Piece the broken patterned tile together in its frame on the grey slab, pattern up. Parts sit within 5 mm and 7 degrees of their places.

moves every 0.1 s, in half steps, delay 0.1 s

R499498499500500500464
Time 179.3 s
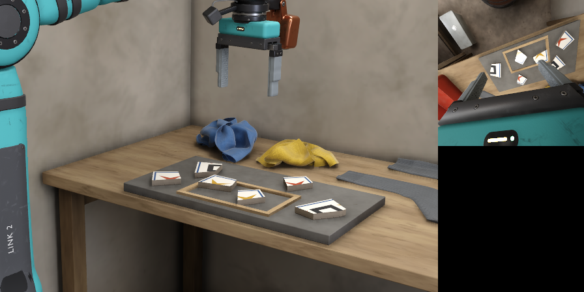C516 R515569586500600500425500566110

R499504501500510500500
R500514506500524500500
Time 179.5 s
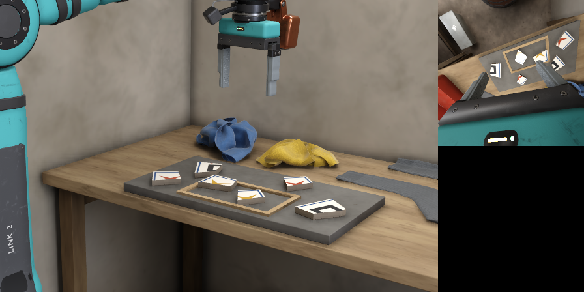C516 R514569586500600500425500566091

R501530513500548500500
R503546520500572500500
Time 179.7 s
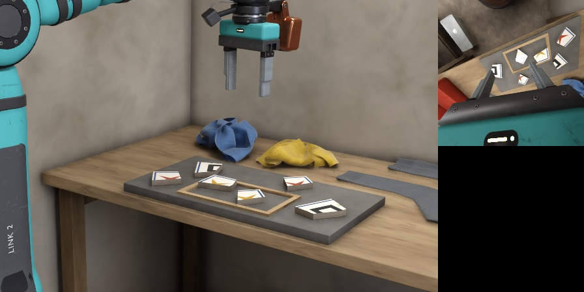C516 R515570587500600500431500572074

R503562527500594500500
R507572532500612500500
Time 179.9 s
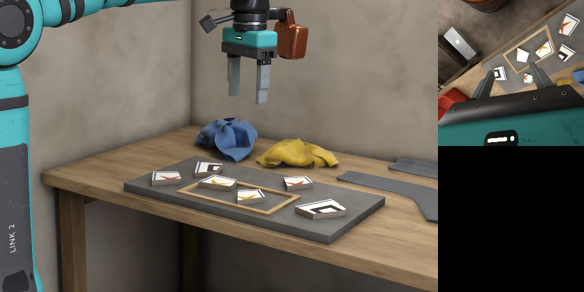C516 R515574589500600500448500585074

R507580535500622500500
R507582536500626500500
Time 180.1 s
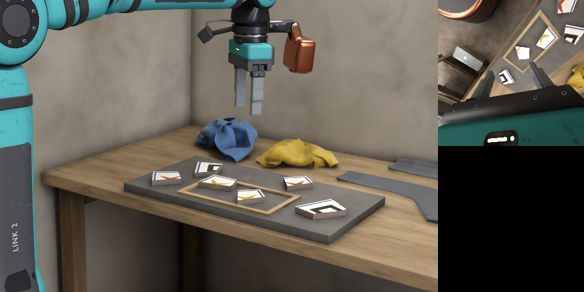C516 R516581592500600500478500598074

R506584535500628498500
R506582536500628498500
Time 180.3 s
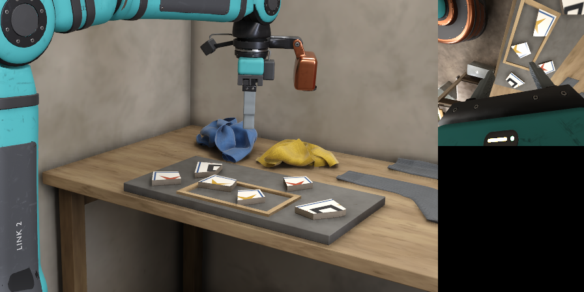C516 R516588595499600500515500599074

R507584535500628498500
R506582537500628500500
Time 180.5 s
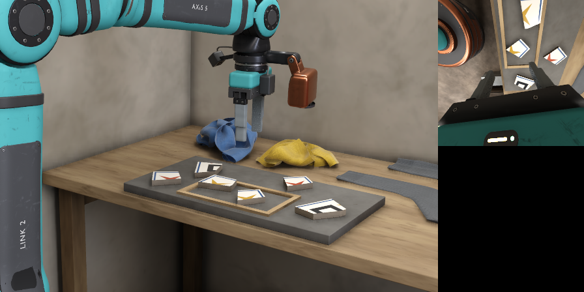C516 R517595598500600500550500587074

R507580534500624500500
R505572532500616500500
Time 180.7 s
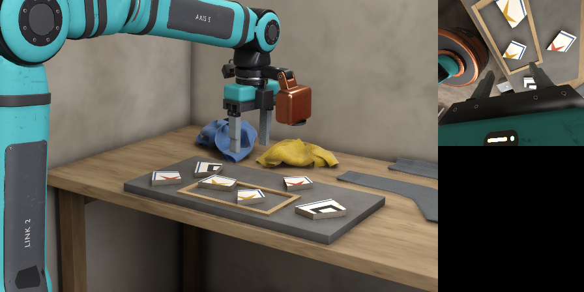C516 R517602601500600500578500563074

R504562527500596500500
R502546521500574500500
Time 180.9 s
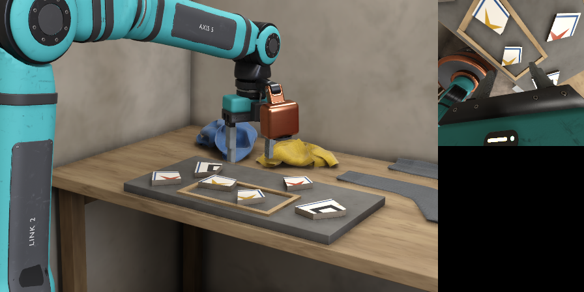C516 R518609604500600500594500534074

R502528513500548500500
R501514506
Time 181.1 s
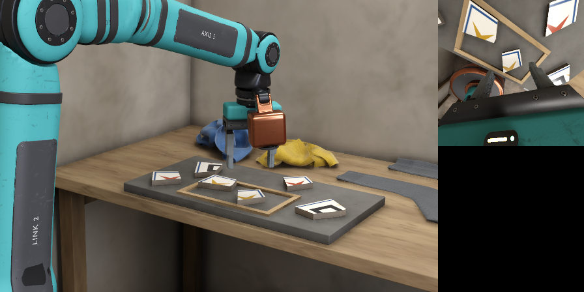C516 R518612606500600500599500514074

hold
hold
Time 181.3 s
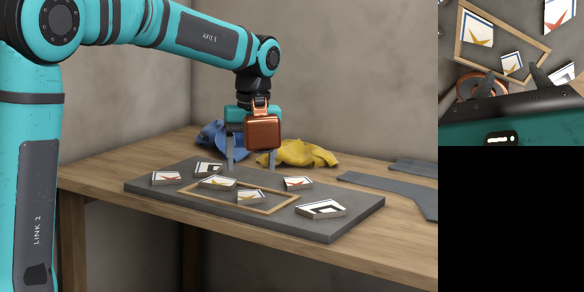C516 R519614606500600500600500507074

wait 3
R498496496
hold
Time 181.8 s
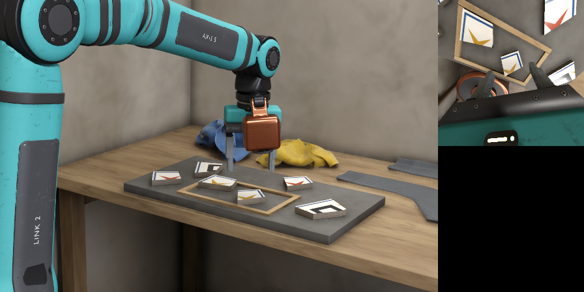C516 R518614606500600500600500507074

hold
R498496498
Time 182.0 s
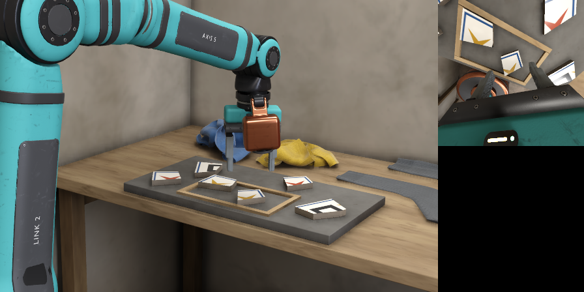C516 R518614606500600500600500507074

hold
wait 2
R500512500502500500500
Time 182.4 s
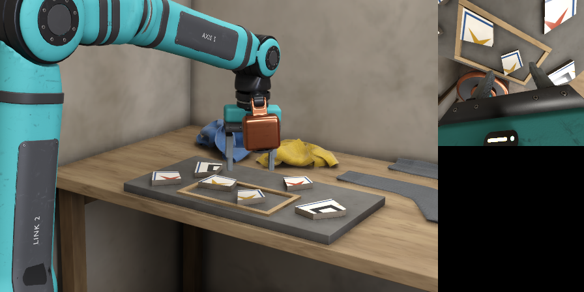C516 R518613606500600500600500507074

R502526500
R502542500
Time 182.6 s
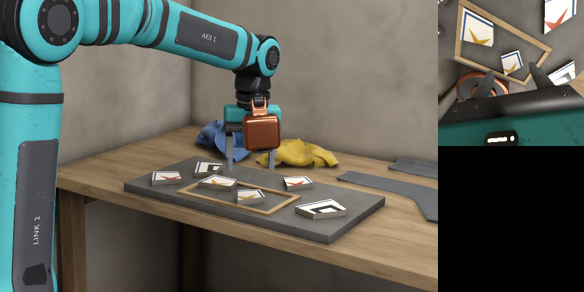C516 R518614606500600500600500507074

R502548500
R500548500
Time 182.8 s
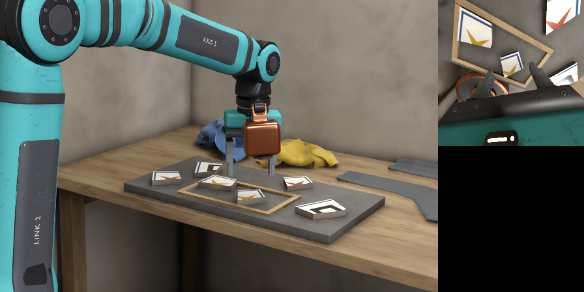C516 R519617606500600500600500507074

R500544500
R500536500
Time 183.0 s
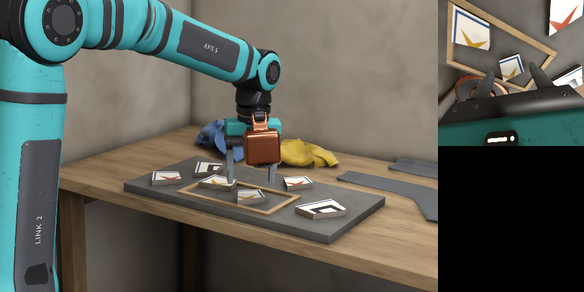C516 R519622606500600500600500507074

R500528500
R498518498
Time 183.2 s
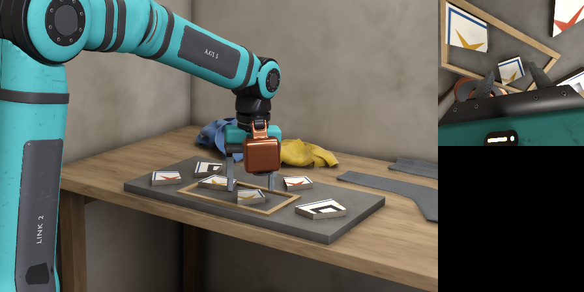C516 R519625606500600500600500507074

hold
hold
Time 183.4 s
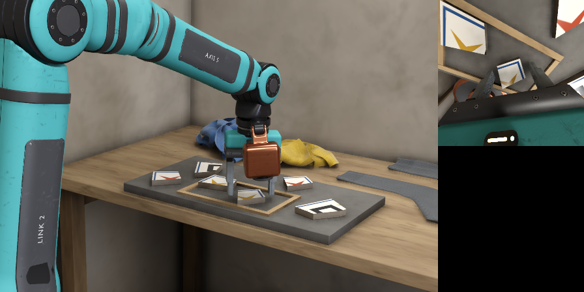C516 R519627607500600500600500507074

hold
hold
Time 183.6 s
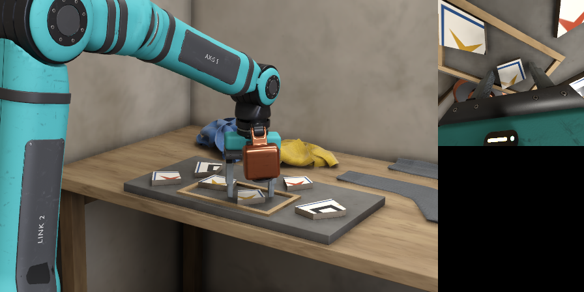C516 R519628606500600500600500507074

R500496500500500498460
R500496500500500498460
R500496498500500500460
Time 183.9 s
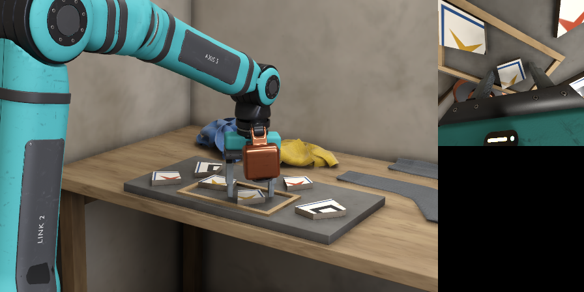C516 R519628606500600500600500507070

R498498498500500500460
R498498498500500500490
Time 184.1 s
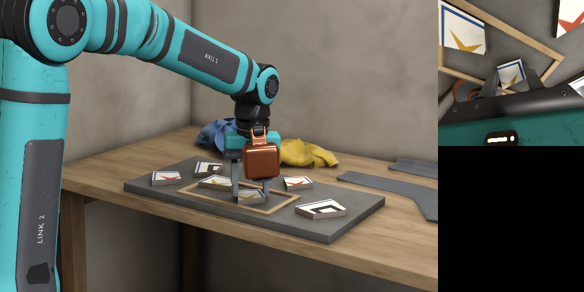C516 R519627606500600500600500507052

R498498500500500500490
R498488498500500500490
